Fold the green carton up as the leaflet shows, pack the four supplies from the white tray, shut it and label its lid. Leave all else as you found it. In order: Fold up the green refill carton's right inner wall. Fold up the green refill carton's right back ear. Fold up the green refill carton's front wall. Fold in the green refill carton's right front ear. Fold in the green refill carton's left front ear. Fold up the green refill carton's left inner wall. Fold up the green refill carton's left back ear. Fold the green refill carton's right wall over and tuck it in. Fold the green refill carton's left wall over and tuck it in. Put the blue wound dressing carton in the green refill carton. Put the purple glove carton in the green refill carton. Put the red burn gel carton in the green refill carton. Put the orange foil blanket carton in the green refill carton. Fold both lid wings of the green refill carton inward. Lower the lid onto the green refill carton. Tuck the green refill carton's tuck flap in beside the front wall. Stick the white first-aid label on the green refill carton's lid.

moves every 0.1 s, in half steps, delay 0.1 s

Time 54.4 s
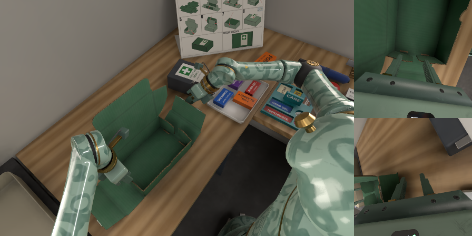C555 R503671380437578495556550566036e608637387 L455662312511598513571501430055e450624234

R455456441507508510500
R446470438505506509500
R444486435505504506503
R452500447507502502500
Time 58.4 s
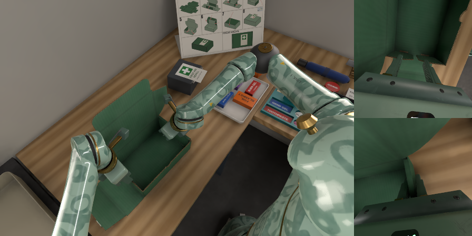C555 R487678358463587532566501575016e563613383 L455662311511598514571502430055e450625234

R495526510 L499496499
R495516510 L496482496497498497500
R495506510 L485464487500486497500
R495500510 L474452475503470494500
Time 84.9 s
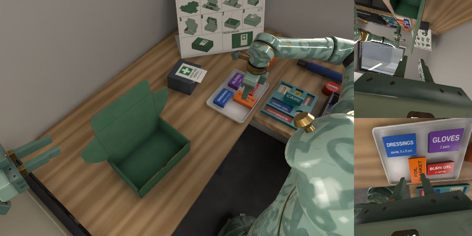C555 R563664389500600501546500589039e635612382 L428608309567523571428500569030e449614230

R408484435500442500496
R407494431499442499496
R406496429499442501496
R406498429499442501496
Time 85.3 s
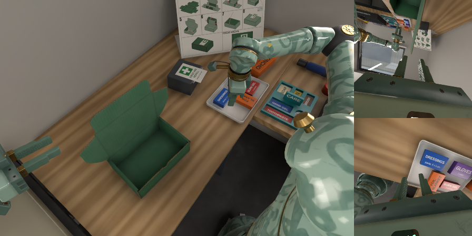C555 R541659374501600501500499600029e609602390 L428609309567523571428500569030e449614230

R403496429499442501496
R403496429500444500496e383474490
R406496429500444500496
R406496429500442503496
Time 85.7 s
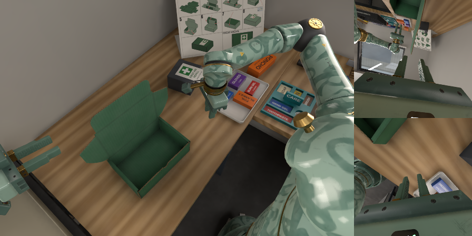C555 R521658359501600501459500591021e583597388 L428609309567523571428500569030e449614230

R404496430500444503496
R404496430499458501496
R403496429499472501496
R404496428499486501496
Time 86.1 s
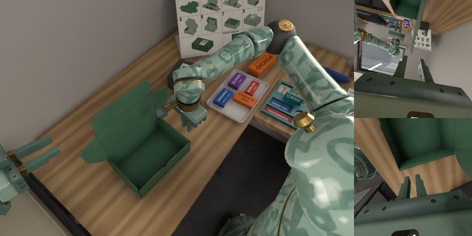C555 R503657346501600500432500573015e566595381 L428609309567523571428500569030e449614230

R406496429500496503496
R407496431500500503497
R408498432
R411510435499500501497
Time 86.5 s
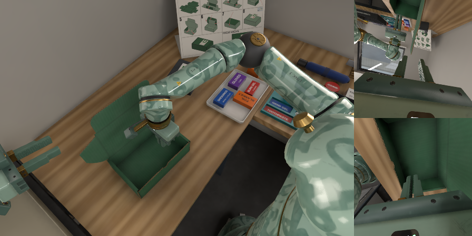C555 R483657332501600500427500569006e546595367 L428609309567523571428500569030e449614230

R421520442
R452516465500502503500
hold
R499500501
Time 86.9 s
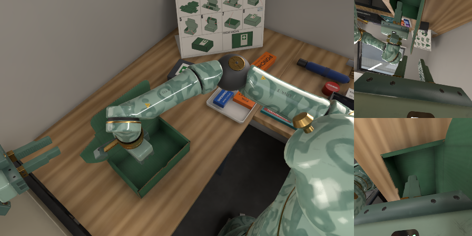C555 R468659320501600500427501569000e533599351 L427609309567522571428500569030e449614230

R500500500
hold
hold
hold
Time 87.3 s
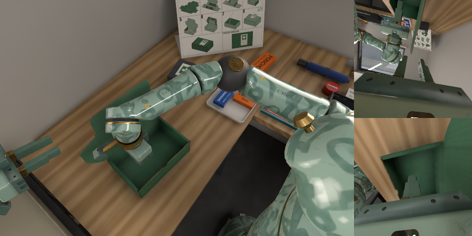C555 R467660320500600500428500569000e533599351 L427609309567522571428500569030e449614230

R527478521
R555462545
R572468564
R579488572
